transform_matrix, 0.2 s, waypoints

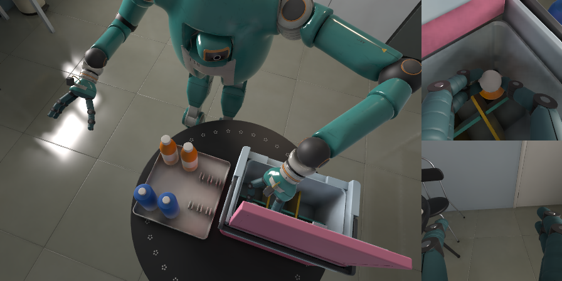R 466 -387 870, 94 -1 -35, -1 -100 -1, 126, tips 0 -75 146, 12 74 147, -12 74 147. L 569 283 915, 50 -33 -80, -60 -80 -5, 23, tips 0 20 145, 12 -20 147, -12 -20 146. Base. Camera 755 187 1619, -44 -11 -89, -31 95 3
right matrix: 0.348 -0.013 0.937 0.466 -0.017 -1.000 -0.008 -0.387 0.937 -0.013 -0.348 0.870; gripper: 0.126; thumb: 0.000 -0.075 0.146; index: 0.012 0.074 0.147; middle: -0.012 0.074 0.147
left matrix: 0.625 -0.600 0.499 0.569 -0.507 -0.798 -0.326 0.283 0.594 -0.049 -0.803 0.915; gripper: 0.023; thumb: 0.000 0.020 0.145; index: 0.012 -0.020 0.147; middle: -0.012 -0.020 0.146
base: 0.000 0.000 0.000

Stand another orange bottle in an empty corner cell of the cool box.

left matrix: 0.619 -0.610 0.494 0.568 -0.514 -0.791 -0.332 0.283 0.593 -0.049 -0.803 0.928; gripper: 0.024; thumb: 0.000 0.021 0.145; index: 0.012 -0.021 0.147; middle: -0.012 -0.022 0.146
